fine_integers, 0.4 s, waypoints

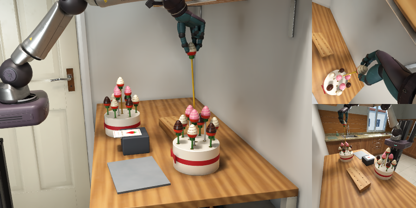R 678 -224 436, 10 -5 -99, 86 50 6, 27, tips 15 25 124, 24 68 125, 6 67 125, -10 43 56, -22 42 51. Base. Camera 289 -1302 550, 22 94 -26, 97 -24 -3
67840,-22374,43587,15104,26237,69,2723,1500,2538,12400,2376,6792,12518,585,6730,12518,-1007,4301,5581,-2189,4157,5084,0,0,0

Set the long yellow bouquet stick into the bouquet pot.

68766,-25071,32228,15628,27084,-9,1218,1500,3738,12200,2271,6076,12329,585,6311,12397,-1020,4328,5568,-2107,4074,5166,-7,-14,0
